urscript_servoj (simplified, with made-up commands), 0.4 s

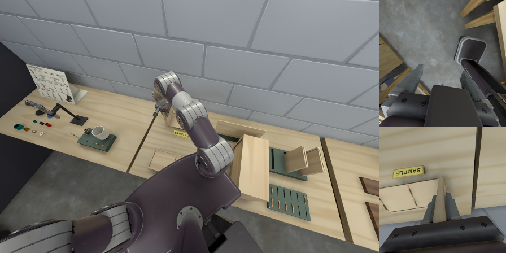R joints 0 67 5 74 -5 31 52, 558 -201 943, 5 -5 -100, 74 67 0, 19. L joints 81 11 29 122 0 18 -81, 105 463 1079, 0 0 -100, 1 -100 0, 94. Torso joints 871. Base. Head -34 60. Camera -2 -37 1730, 41 -28 -87, -57 -82 0
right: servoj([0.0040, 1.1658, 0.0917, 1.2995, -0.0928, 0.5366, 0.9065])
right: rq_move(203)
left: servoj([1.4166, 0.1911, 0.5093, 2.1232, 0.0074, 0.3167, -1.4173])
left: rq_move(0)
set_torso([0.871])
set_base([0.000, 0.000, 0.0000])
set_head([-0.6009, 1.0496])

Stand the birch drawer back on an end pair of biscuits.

right: servoj([0.0100, 1.2043, 0.0667, 1.2335, -0.0970, 0.5834, 0.9189])
right: rq_move(255)
left: servoj([1.4180, 0.1916, 0.5094, 2.1228, 0.0084, 0.3165, -1.4197])
set_base([0.000, 0.000, 0.0001])
